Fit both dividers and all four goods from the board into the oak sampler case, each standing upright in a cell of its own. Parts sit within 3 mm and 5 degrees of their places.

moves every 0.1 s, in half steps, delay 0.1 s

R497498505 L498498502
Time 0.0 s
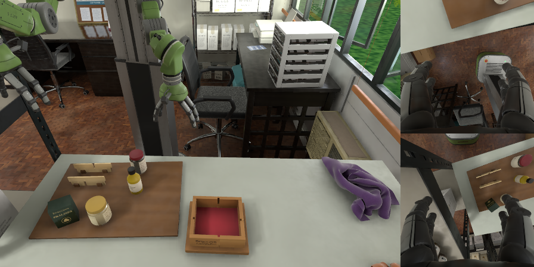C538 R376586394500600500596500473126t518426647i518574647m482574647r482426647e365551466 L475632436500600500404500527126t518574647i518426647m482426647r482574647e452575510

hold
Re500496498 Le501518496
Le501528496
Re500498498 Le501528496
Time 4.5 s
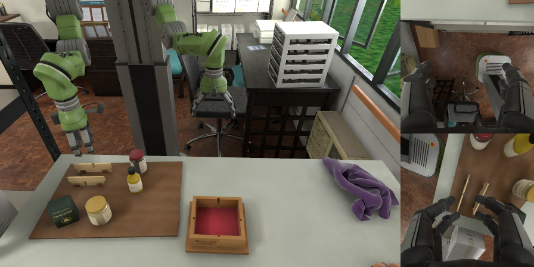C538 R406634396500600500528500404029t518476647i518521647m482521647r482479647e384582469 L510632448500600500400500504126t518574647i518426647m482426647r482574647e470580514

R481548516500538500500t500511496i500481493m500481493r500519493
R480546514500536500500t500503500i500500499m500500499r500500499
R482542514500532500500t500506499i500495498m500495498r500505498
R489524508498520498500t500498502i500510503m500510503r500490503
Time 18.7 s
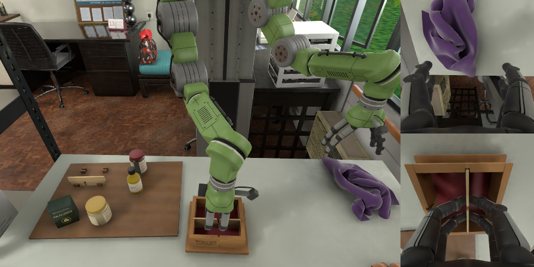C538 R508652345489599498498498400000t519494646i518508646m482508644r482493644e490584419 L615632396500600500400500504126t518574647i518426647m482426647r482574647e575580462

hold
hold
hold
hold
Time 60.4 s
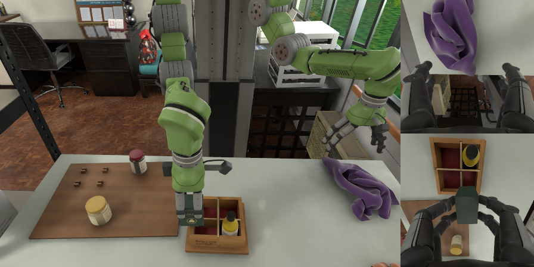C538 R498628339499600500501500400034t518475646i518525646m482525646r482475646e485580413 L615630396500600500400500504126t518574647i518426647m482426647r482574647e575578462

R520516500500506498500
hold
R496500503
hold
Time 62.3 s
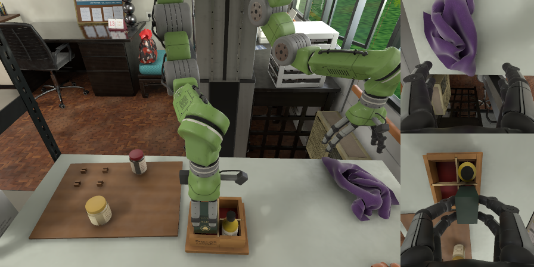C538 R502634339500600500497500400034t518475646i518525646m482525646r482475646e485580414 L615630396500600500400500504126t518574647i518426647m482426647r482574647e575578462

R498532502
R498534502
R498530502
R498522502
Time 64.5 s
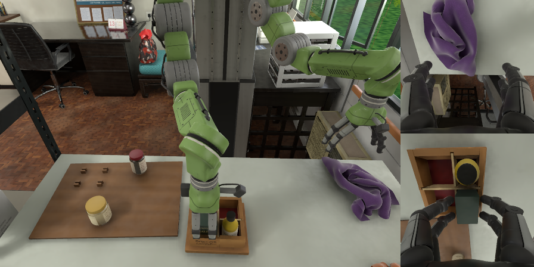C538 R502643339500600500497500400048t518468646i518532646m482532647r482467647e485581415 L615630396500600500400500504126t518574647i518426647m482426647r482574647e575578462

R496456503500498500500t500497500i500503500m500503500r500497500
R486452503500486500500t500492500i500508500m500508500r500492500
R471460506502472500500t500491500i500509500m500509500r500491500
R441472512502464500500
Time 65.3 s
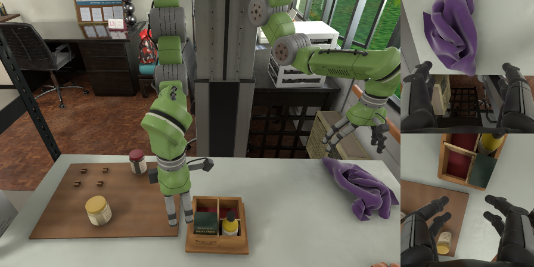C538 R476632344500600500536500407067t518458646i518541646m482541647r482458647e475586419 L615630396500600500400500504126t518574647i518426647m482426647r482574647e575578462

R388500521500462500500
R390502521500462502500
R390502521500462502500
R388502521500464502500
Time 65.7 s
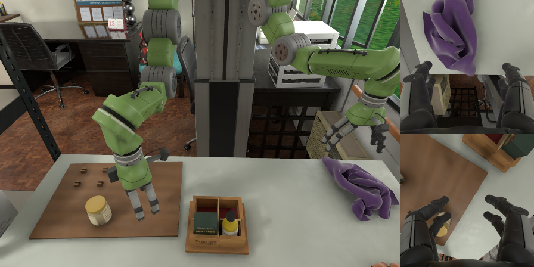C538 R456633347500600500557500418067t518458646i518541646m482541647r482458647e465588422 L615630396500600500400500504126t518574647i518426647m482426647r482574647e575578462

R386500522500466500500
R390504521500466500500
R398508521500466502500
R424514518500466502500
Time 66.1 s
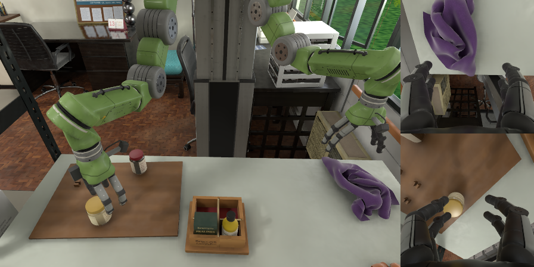C538 R431635352501600500578500437067t518458646i518541646m482541647r482458647e456587423 L615630396500600500400500504126t518574647i518426647m482426647r482574647e575578462

R451516510498466502500
R477510505498478502500
R495502503
hold
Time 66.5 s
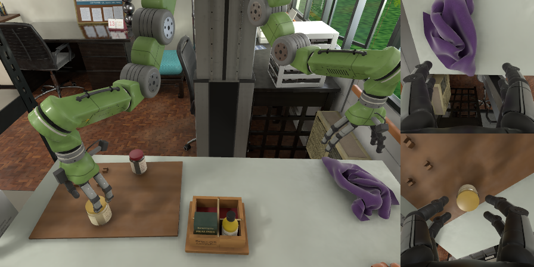C538 R426637353500600500585500448067t518458646i518541646m482541647r482458647e453587424 L615630396500600500400500504126t518574647i518426647m482426647r482574647e575578462

hold
R500498502500500500500
hold
R500510502t500505500i500495500m500495500r500505500
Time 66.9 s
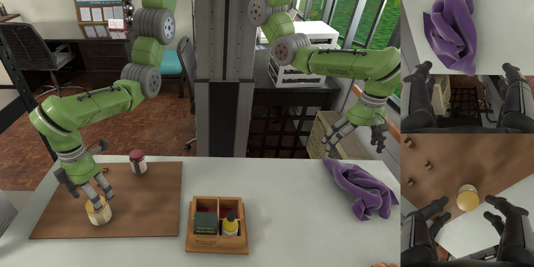C538 R426637353500600500585500448067t518458646i518541646m482541647r482458647e453587424 L615630396500600500400500504126t518574647i518426647m482426647r482574647e575578462

R502528502i500492500m500493500r500508500
R504542501t500502500i500498500m500498500r500502500
R502544502t500503500i500496500m500496500r500504500
R501534504t500501500i500501500m500500499r500499500
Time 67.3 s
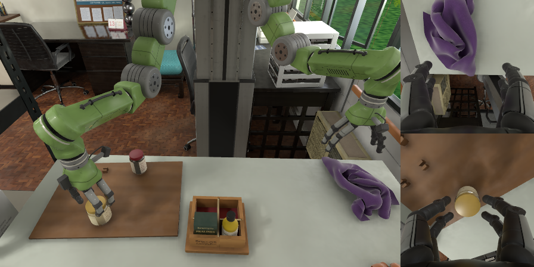C538 R427644353500600500585500448058t518462646i518537646m482537647r482463647e454588424 L615630396500600500400500504126t518574647i518426647m482426647r482574647e575578462

R501516504m500499500
Ri500501500m500501500
R500498502
Rt500505500i500495500m500495500r500505500
hold
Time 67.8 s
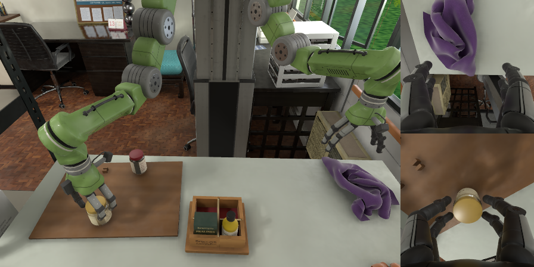C538 R427647353500600500585500448056t518464646i518536646m482536647r482463647e454588425 L615630396500600500400500504126t518574647i518426647m482426647r482574647e575578462

Rt500505500r500505500
Rt500505500i500495500m500495500r500505500
Rt500505500i500495500m500495500r500505500
Rt500505500i500495500m500499500r500505500
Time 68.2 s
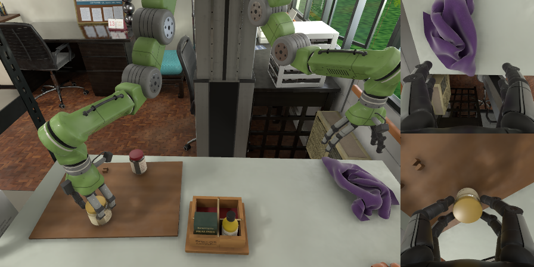C538 R427647353500600500585500448045t518470647i518531647m482531647r482470647e454588425 L615630396500600500400500504126t518574647i518426647m482426647r482574647e575578462

Rt500499500i500501500m500501500r500501500
Rt500507499i500490498m500489498r500510498
Rt500514496i500479494m500478494r500520494
Rt500520493i500471490m500471490r500527490
Ri500473491r500526491
R500498502t500518494m500473491
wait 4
R502498502
hold
hold
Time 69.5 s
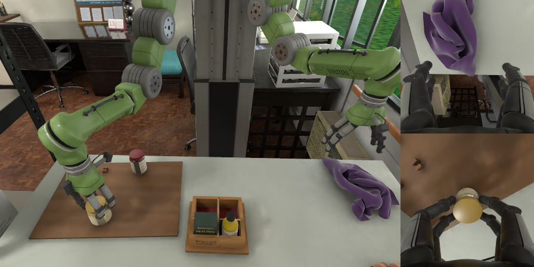C538 R427647353500600500585500448041t519472646i518529646m482529646r482472646e454588425 L615630396500600500400500504126t518574647i518426647m482426647r482574647e575578462

hold
R511474504500492500500
R526454505500482500500
R557446507500476500500
R590454512500472500500
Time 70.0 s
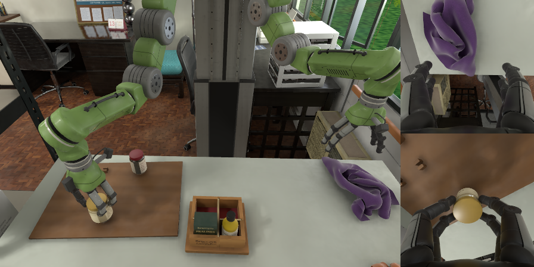C538 R432640353500600500590500457041t519472646i518529646m482529646r482472646e456589426 L614630396500600500400500504126t518574647i518426647m482426647r482574647e575578462

R609460512500470500500
R613468513502468500500
R615474513502468500500
R615476511502470500500
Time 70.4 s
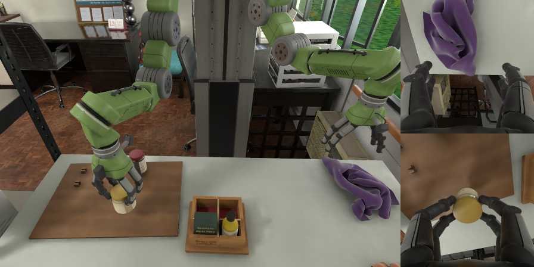C538 R452634355500600500597500475041t519472646i518529646m482529646r482472646e466592429 L615630396500600500400500504126t518574647i518426647m482426647r482574647e575578462

R614478507500470498500
R615478505500470498500
R615482501
R616488496502494500500
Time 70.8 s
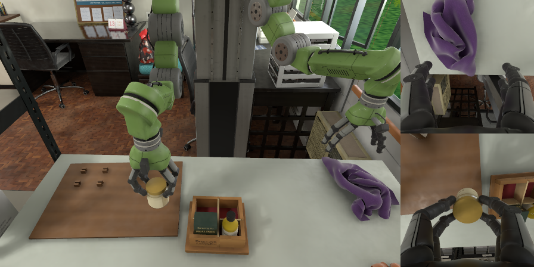C538 R476630356500600499600500496041t519472646i518529646m482529646r482472646e475592429 L615630396500600500400500504126t518574647i518426647m482426647r482574647e575578462

R615494492
R608500490
R580512492
R548522496
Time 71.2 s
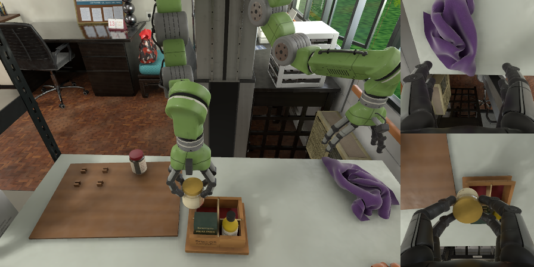C538 R499630353499600501600501496041t519472646i518529646m482529646r482472646e484589425 L615630396500600500400500504126t518574647i518426647m482426647r482574647e575578462

R518518500
hold
R496498503
hold
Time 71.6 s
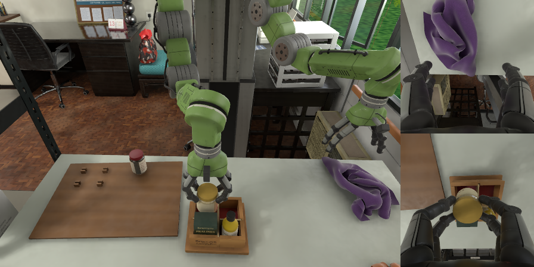C538 R503633353500600501600500496041t519472646i518529646m482529646r482472646e485589425 L615630396500600500400500504126t518574647i518426647m482426647r482574647e575578462

hold
hold
hold
hold
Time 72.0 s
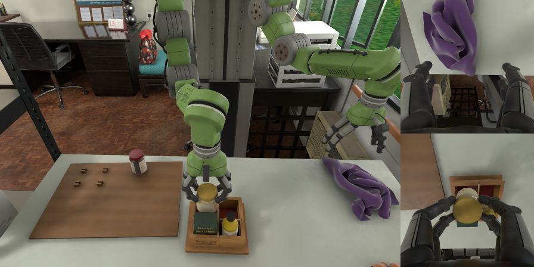C538 R503633353500600500600500496041t519472646i518529646m482529646r482472646e485589425 L615630396500600500400500504126t518574647i518426647m482426647r482574647e575578462

hold
R496502503
R495506503
R496512503
R498516502i501474491m501473491r501525491
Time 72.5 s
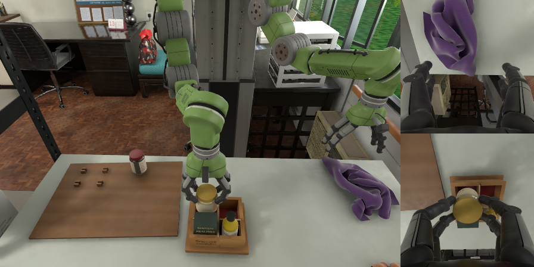C538 R503635353500600500600500496041t519472646i518529646m482529646r482472646e484589426 L615630396500600500400500504126t518574647i518426647m482426647r482574647e575578462

R498524502i501474491m501473491r501525491
R498532502i501474491m501473491r501525491
R498534502i501474491m501473491r501525491
R498530502i501474491m501473491r501525491
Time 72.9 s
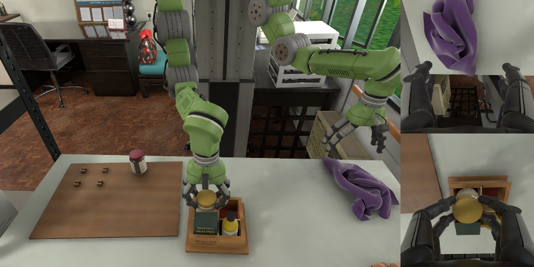C538 R503643353500600501600500496041t519472646i518529646m482529646r482472646e484590427 L615630396500600500400500504126t518574647i518426647m482426647r482574647e575578462

R498520502i501474491m501473491r501525491
R498512502i501474491m501473491r501525491
Ri502473491m502473491r502525491
Ri502474491m502473491r502525491
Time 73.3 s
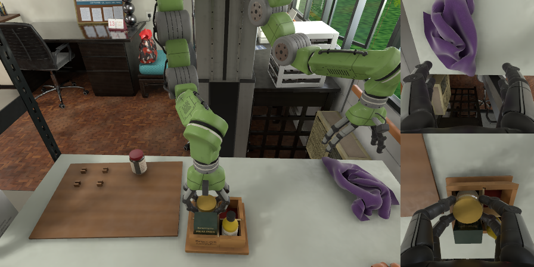C538 R503645353500600500600500496041t519472646i518529646m482529646r482472646e484591427 L615630396500600500400500504126t518574647i518426647m482426647r482574647e575578462

R499500504i502474491m502473491r502525491
Ri502474491m502473491r502525491
Rt499514496i501480494m501480494r501519494
R498502502t500505499i500493499m500493499r500507499
Rt500499500i500501500m500501500r500499500
Rt500499500i500501500m500501500r500499500
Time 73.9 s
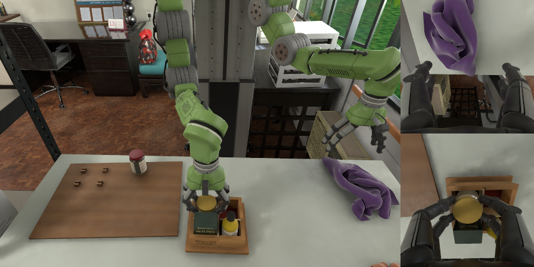C538 R503645353500600500600500496044t519470646i518530646m482531646r482470646e484591427 L615630396500600500400500504126t518574647i518426647m482426647r482574647e575578462

Rt500498500i500502500m500502500r500499500
Rt500498500i500502500m500502500r500498500
Rt500494500i500505500m500505500r500494500
Rt500494500i500506500m500506500r500493500
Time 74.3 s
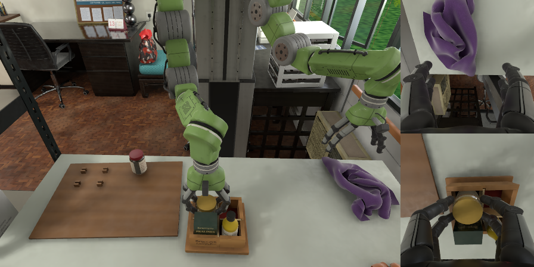C538 R503646353500600500600500496051t519466646i518534646m482534646r482467646e484591427 L615630396500600500400500504126t518574647i518426647m482426647r482574647e575578462

Ri500504500m500504500r500495500
hold
R498492502
R498472502
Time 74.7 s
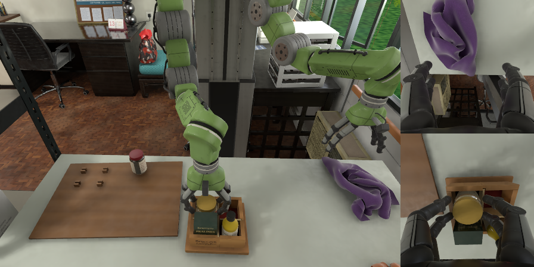C538 R503645353500600500600500496057t519463646i518536646m482537646r482463646e484591427 L615630396500600500400500504126t518574647i518426647m482426647r482574647e575578462

R495452505t500503500i500498500m500497500r500503500
R470446525496500499500t500504500i500494500m500494500r500506500
R443452549491500498500t500502500i500498500m500498500r500502500
R420468568489500498500t500505499i500493499m500493499r500507499
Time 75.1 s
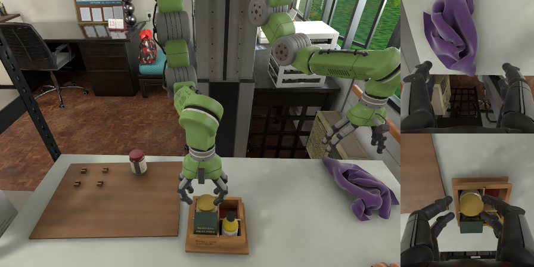C538 R496634359501600495600499496051t519466646i518533646m482533646r482467646e481594432 L615630396500600500400500504126t518574647i518426647m482426647r482574647e575578462

R409482574489500498500t500499500i500501500m500501500r500499500
R406492577490500500500t500499500
R407494574490500502500
R409496574495500503500
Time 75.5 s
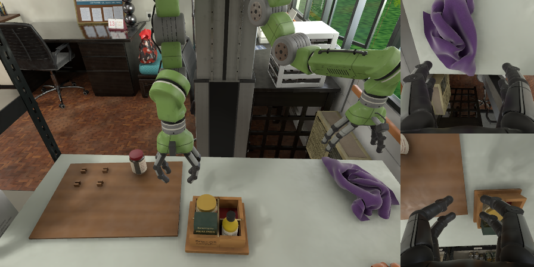C538 R479632373501599488600498497051t519466646i518533646m482533646r482467646e474601451 L615630396500600500400500504126t518574647i518426647m482426647r482574647e575578462

R409498574497500505500
R408498576499502506500
R410496576
R409498574501500506500
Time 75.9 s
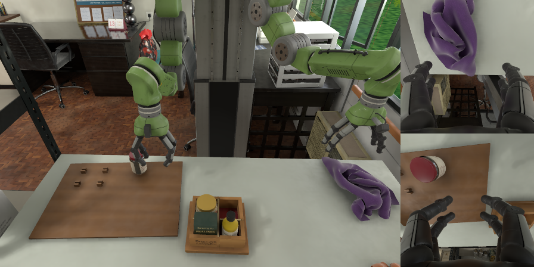C538 R461632388499599486600501496052t519466646i518534646m482534646r482466646e471603465 L615630396500600500400500504126t518574647i518426647m482426647r482574647e575578462

R411504572502500508500
R429512560
R450518543
R472512522503500504500
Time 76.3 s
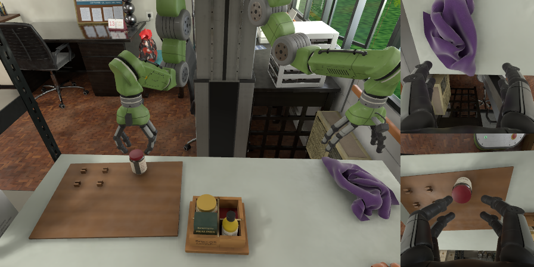C538 R445634400496599486600503496052t519466646i518534646m482534646r482466646e473604474 L615630396500600500400500504126t518574647i518426647m482426647r482574647e575578461

hold
R498500502
hold
R500502502t500502500i500498500m500497500r500502500
